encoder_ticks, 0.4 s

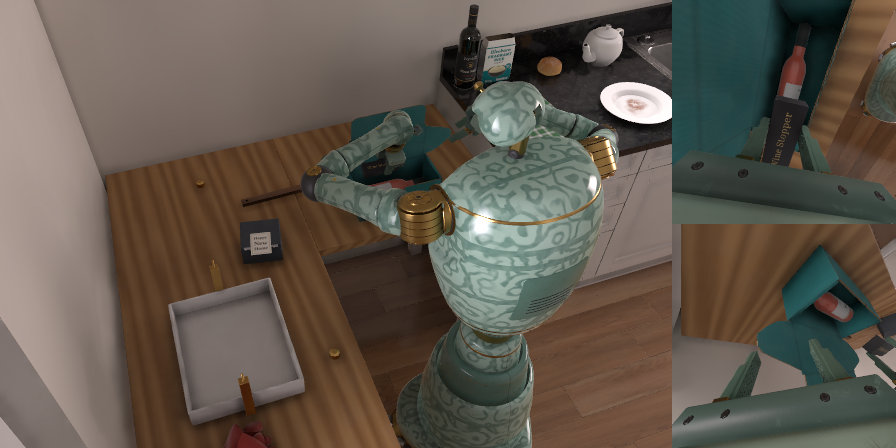R joints 53 49 -46 117 82 -78 34, 527 -162 215, 51 46 -73, -68 74 -1, 68. L joints 82 32 -79 112 95 -111 18, 496 103 198, 37 -3 -93, -93 8 -37, 40. Torso joints 344. Base. Camera -820 810 1467, 65 -26 -72, -40 -92 -2
2649,2604,1524,3379,2978,1156,2430,68,2979,2415,1152,3327,3129,783,2252,40,344,0,0,2048

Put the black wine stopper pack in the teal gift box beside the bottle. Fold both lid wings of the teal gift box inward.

2628,2628,1548,3375,2967,1197,2416,68,2976,2415,1152,3327,3125,785,2251,38,344,0,0,2048
